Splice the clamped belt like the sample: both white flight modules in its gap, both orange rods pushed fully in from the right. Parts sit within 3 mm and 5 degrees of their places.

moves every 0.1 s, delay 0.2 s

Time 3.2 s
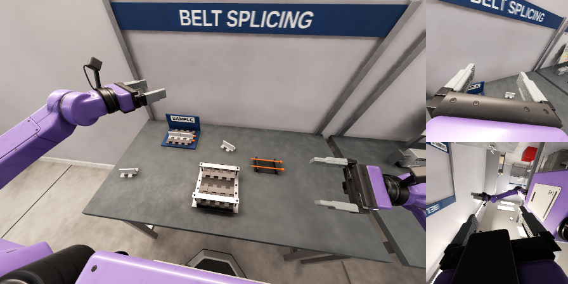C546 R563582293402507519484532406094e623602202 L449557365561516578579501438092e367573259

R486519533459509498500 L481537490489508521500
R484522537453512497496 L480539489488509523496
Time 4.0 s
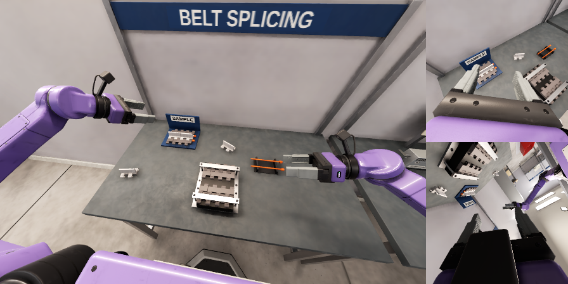C547 R554594313408531523463450422071e633576220 L437579359555559559563517424068e367573257

R484525542454527499500e487464551 L476539488487508524500
R484525542455528500496e486476549 L476538489488508524495
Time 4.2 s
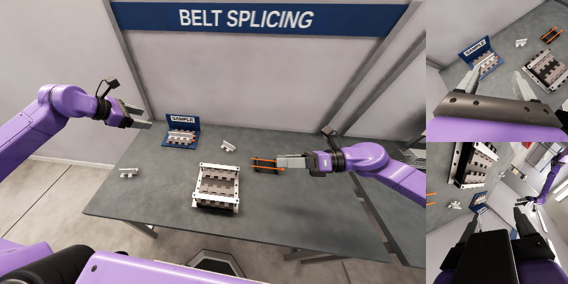C547 R551598320411539525455432443067e633567227 L434586357549570552556520420064e367573259

R483524541456530500500e484484549 L476538488488509524500
R483524541457532501496e482488548 L475537488487509524496
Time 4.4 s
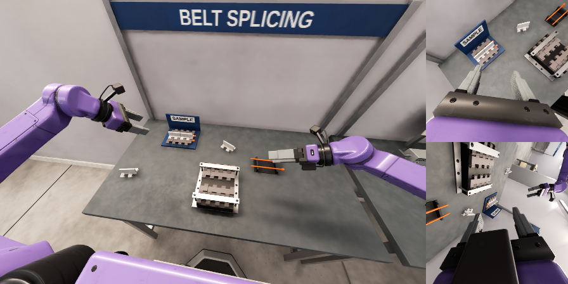C547 R549602326415546526448421469063e631559235 L430592355542579545550521416059e368572260

R482523541458533501500e478487548 L475537488487509525500
R483523541459535501495e473483548 L474537488487508525495
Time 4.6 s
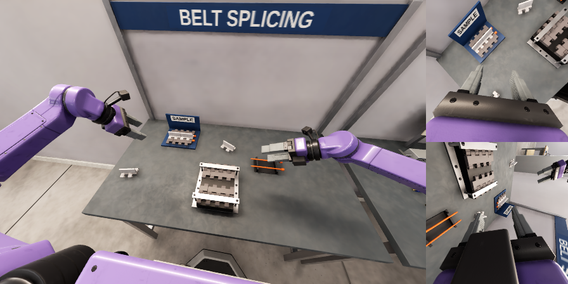C547 R547606333419553527445417497059e628556243 L426598354533586538543522412055e368572261

R483523541460536501500e470484547 L474536489488508525500
R484524541462538501496e465482546 L474535489488508524496
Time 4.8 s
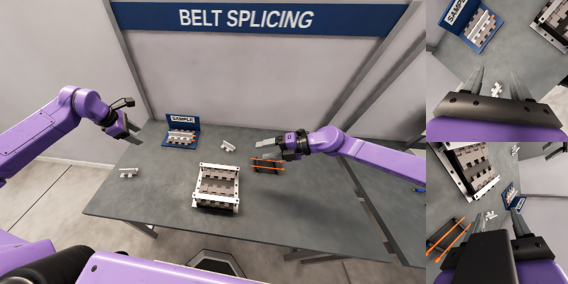C547 R544609339424559528447419526054e625555251 L422604352523593530536521409050e369571263

R484524541464539501500e462486545 L474535489488509524500
R484523541465541501496e458486544 L474535488487509524495
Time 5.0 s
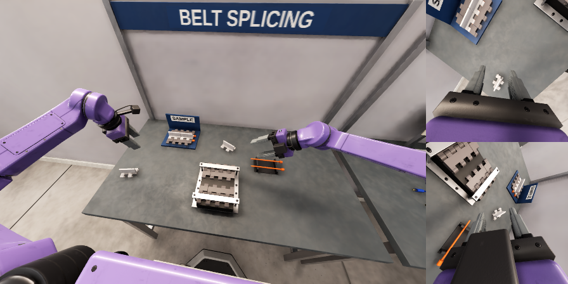C547 R541613345429565529455428552050e621552258 L418609350511597523529519406046e369571265

R484523541466542502500e455490542 L474535489487509524500
R484523541468543502495e451491541 L473535489488508524496
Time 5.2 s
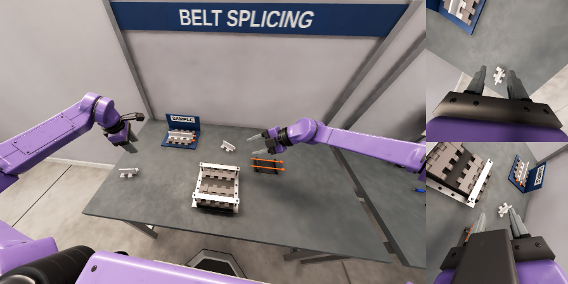C547 R539617352435570529468440574046e615549266 L414615348500599517522516404041e370570267

R484523541470544502500e449496538 L472538489488508524500
R484523541472546501496e446500537 L471540490489508523500
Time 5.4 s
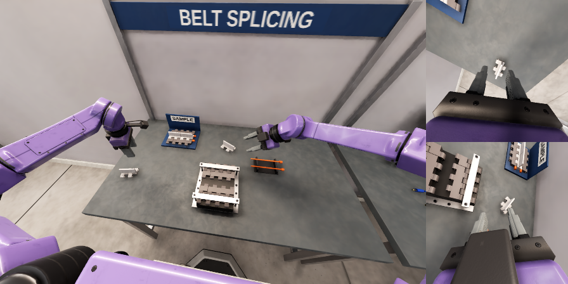C547 R536621358441575529487455589041e608548272 L410621346487599510515512402037e371570270

R483526542473547501500e444508535 L472543491490507519500
R482529542475546501500 L474543493493505514500
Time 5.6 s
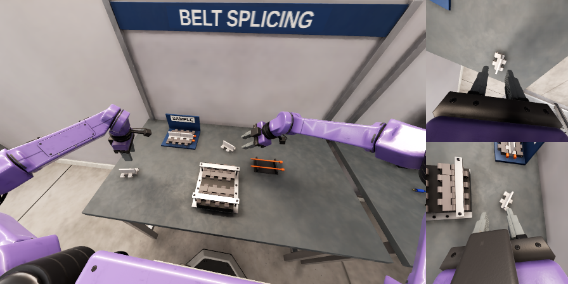C547 R534624365447580530509471595038e601547279 L405627345475597504510507401038e372570272

R480534539480540501500 L480537495496503509500
R479537533486531501500 L486528498498502505497
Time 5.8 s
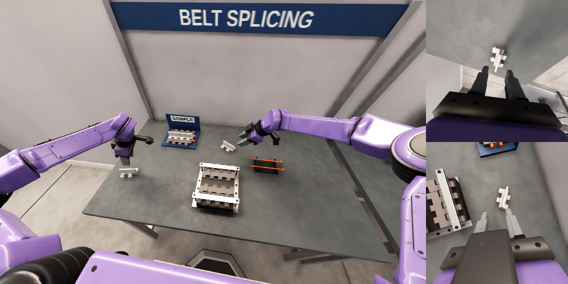C547 R531628371455584530533485593038e592548284 L401633343465594500506502400038e373570274

R482534524492520501500e465533519 L491518499499501502497
R487528515e479529512 L496510499
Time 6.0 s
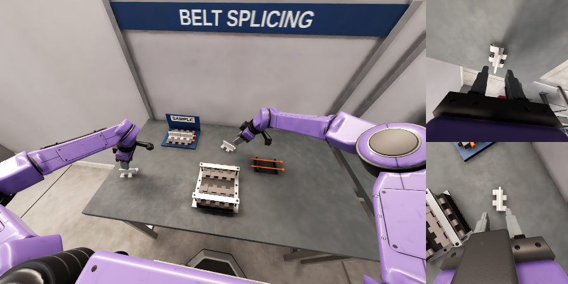C547 R529634377461587529553496585038e583551290 L398639343461592499504500400038e373571275

R492519508499505500500e490521507 L498505499
R496512504e495512503
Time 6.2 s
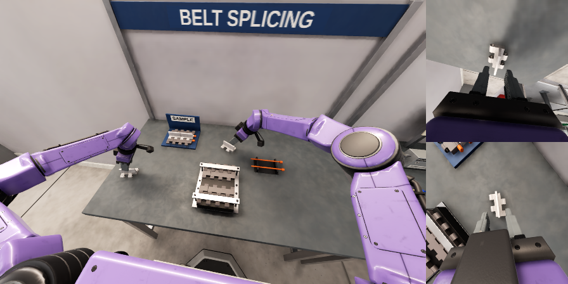C547 R526639381463588529561500579038e576556293 L396642343460592498504500400035e374572275

Re497506502
R499503501
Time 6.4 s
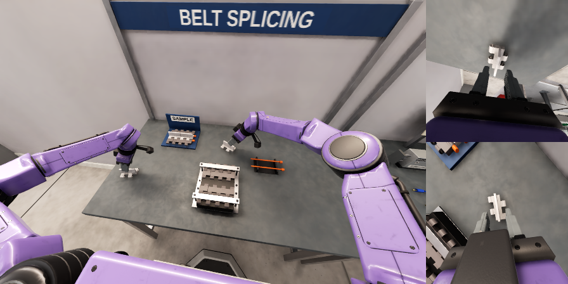C547 R524642382464589529563500578038e573560295 L396643343460592498503500400035e373572275

hold
hold
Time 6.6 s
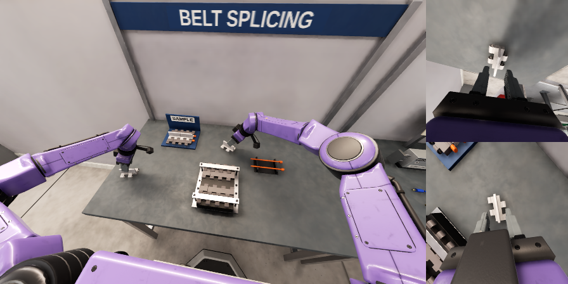C547 R524643383464589530563500577038e573561295 L396643343460592498503500400035e373572275

hold
R499504501 L499504500
R496509503 L497509500
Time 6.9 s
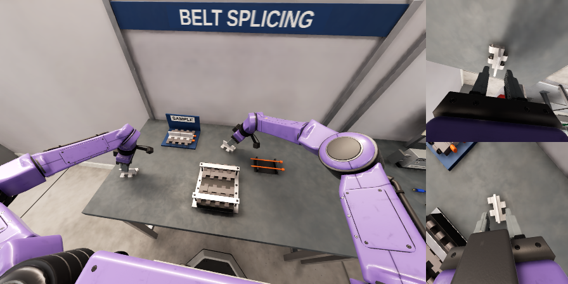C547 R524643383464589530564500577038e573561295 L396643343460592498503500400035e373572275

R493516505 L494516500
R491521507 L491521501
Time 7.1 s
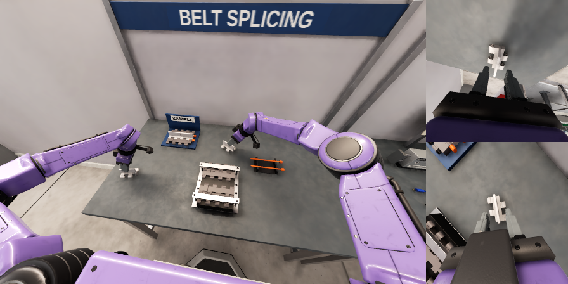C547 R524644383464588530564500577038e572562295 L395644343460592498503500400035e373572275

R492522507 L491521501
R493518506 L493518500
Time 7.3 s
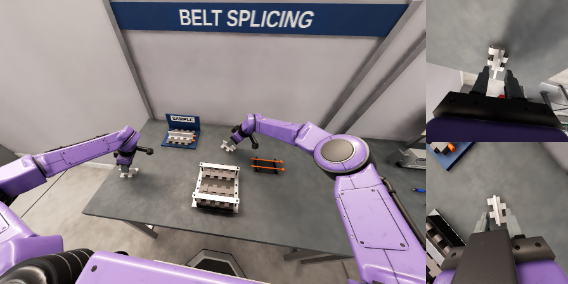C547 R523646384464589530564500577038e571564296 L395646343460592498503500400035e373572276

R496512504 L495512500
R497508502500500500486 L497508499501500500489
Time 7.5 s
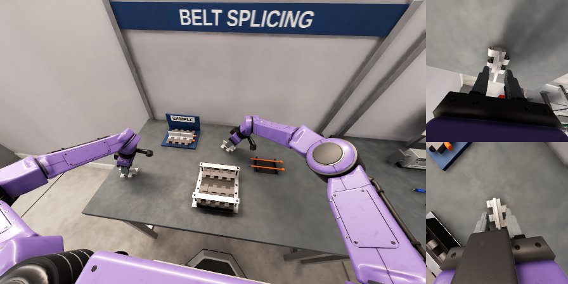C547 R521650385464589529563500577038e569568296 L393650343460592498503500400035e374573276

hold
R499502501 L499502500
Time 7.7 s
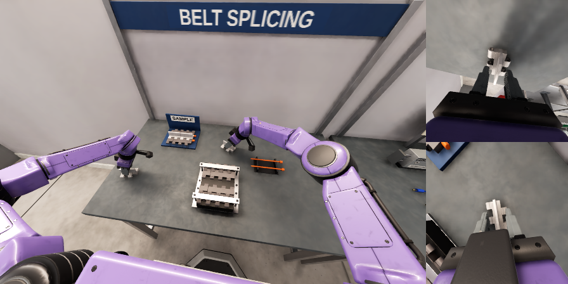C547 R520652386464589529563500577037e567570297 L392652343460592498503500400031e374573276

hold
R499501500500500500476 L500501500500500500476
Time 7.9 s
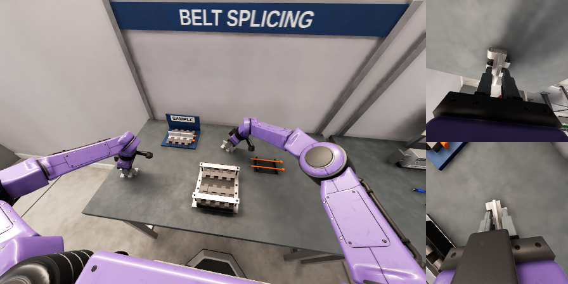C547 R520652386464589529563500577024e567571297 L392652343460592499503500400024e373574276

R500500500 L500500500
R500500500
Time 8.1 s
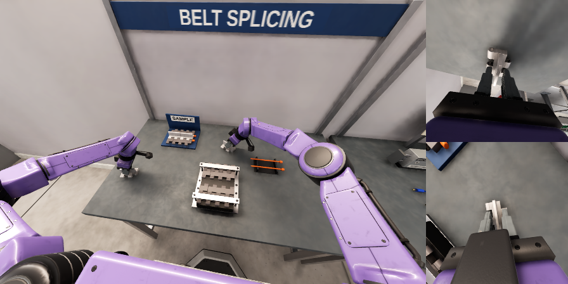C547 R520653386464589529563500577010e566572297 L392653343460592499503500400010e373574276

hold
R500499500 L500499500
R500494500500499500500 L500494500500496500500
R500485500500497500500 L500486499500491500500
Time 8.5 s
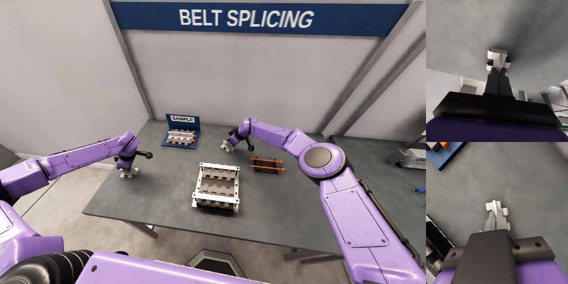C547 R520653386464589529563500577005e566572297 L392653343460592499503500400005e373574276

R500469499500494500500 L501471498500481500500
R500454497500491500500 L502458496500471500500
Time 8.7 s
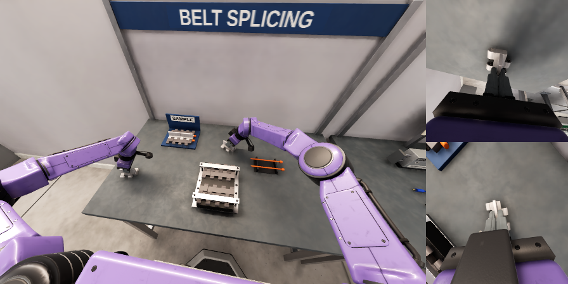C547 R520652386464589529563500577005e566572297 L392652343460592498504500400005e373574276

R499443488500488500500 L507449495500461500500
R498441476500485500500 L513447493500455500500
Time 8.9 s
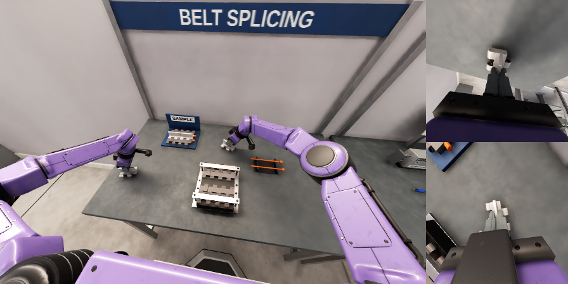C547 R520649386464589528561500579005e567570297 L392649342460592496512500401005e374573276

R496453457500484500500 L527454491499451500500
R496469441500484500500e537451478 L540464489499450500500e511493520
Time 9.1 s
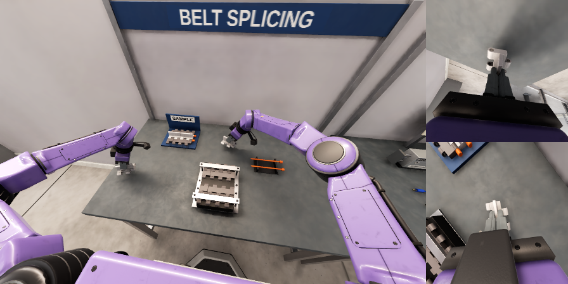C547 R520641385462589527557500582005e569565296 L392642342462592489530501405005e374571277

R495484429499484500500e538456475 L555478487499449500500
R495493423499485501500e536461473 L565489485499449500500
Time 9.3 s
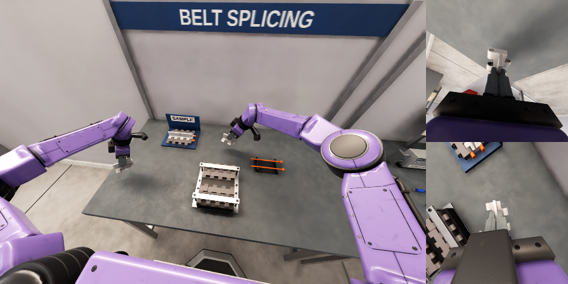C547 R519632380460589524550499587005e573557294 L395634341466592479554501416005e376569279

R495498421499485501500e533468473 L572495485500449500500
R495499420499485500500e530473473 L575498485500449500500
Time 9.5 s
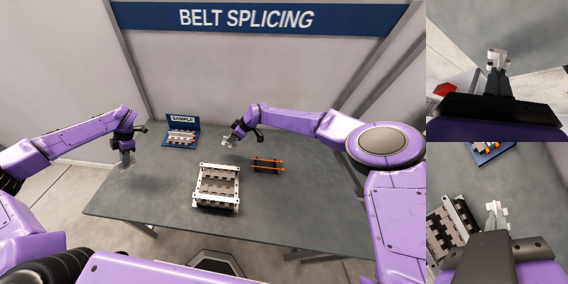C547 R519629370458589521542499591005e579549290 L403629339473592471575500434005e377568282

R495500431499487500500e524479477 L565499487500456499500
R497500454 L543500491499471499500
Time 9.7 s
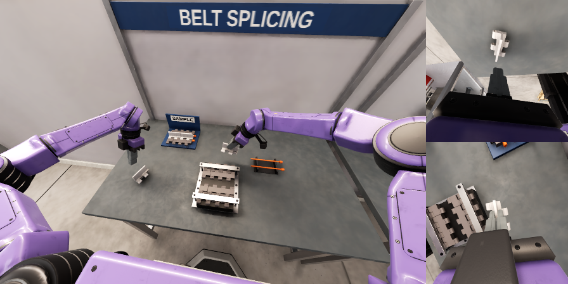C547 R518628358457588517535499594005e585544286 L414628337482592464590501457000e379569285

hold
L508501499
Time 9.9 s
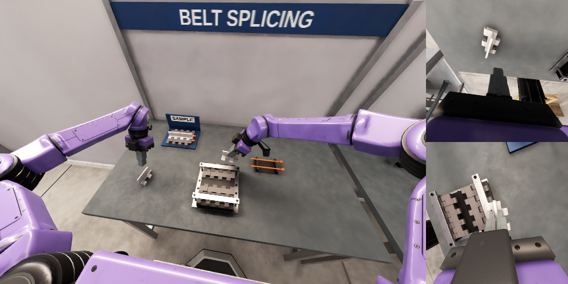C547 R517628346456588514528499596005e589540282 L425628335492592461598501481000e381571288

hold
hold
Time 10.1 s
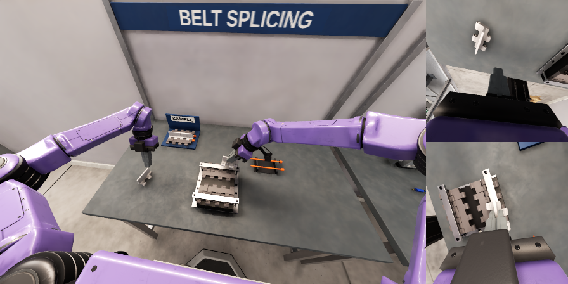C546 R517628341455588512525499597005e591539281 L430628334497592460600501493000e381573289

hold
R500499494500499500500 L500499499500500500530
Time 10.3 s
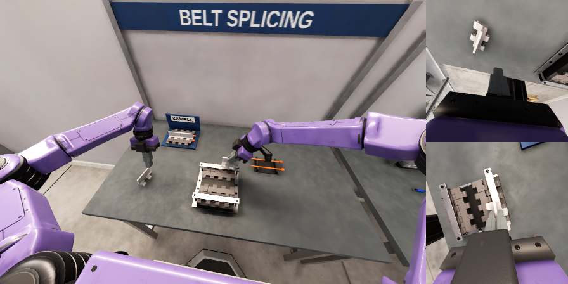C547 R517628341455589512524500597005e591539280 L430628333498591460600500494000e382573288

R499500487500498500500
R499500473500495500500 L500500500
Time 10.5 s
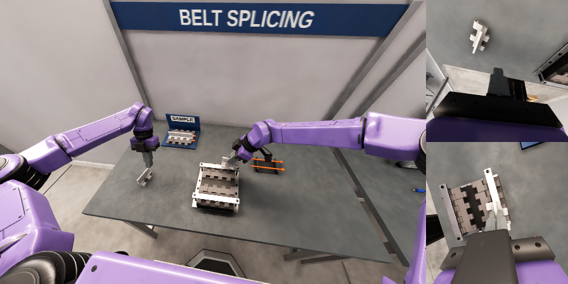C547 R517628341455589511524500597005e591539280 L431628333498591460600500494000e382573288

R498501461500493500500 L499501500501500500500
R495506456500492500500 L497502499504502499500
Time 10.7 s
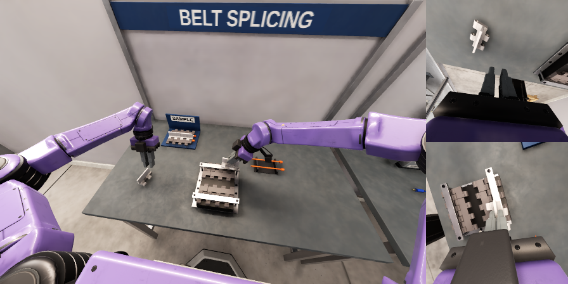C547 R517628339455589511523500597005e591538280 L430628333498591460600500494029e382573288

R492511459500492500500 L493504498509504498500
R491516471 L488507498515506497500
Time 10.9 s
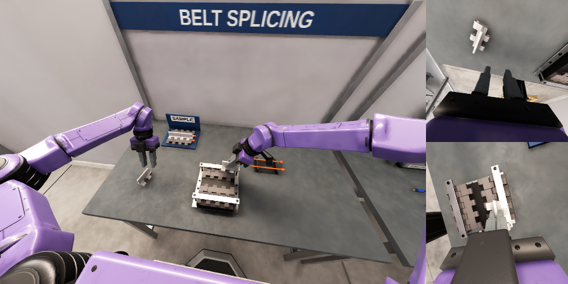C547 R516628334455589510520500598005e593537278 L430628333498591460600500494030e382573288

R491516485 L483510498519508496503
R494513494499499500500 L481512498523509495500
